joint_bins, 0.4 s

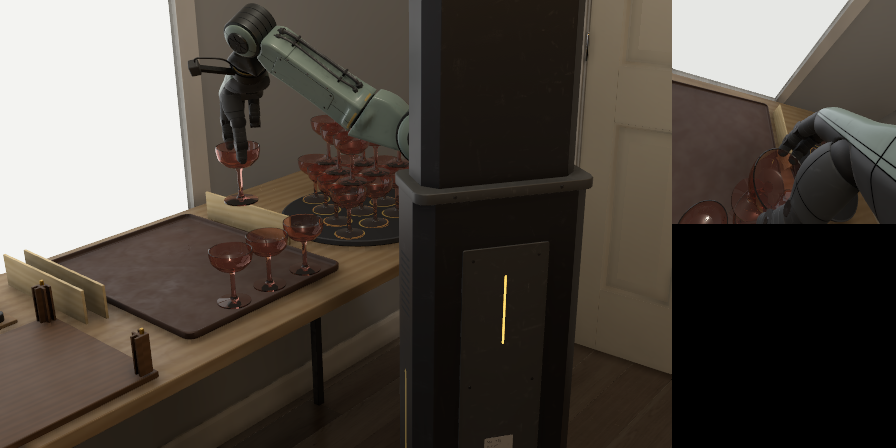R joints -63 -2 126 -32 -103 48, 350 317 1078, -1 1 -100, 100 3 -1, 76, tips 20 7 149, 31 102 150, 8 101 150, -13 51 67. Torso joints 839. Camera -1223 453 1509, 92 -19 -35, -21 -98 -3

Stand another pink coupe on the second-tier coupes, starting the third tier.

185 128 145 150 135 82 135 128 128 128 128 128 128 128 128 128 128 128 128 128
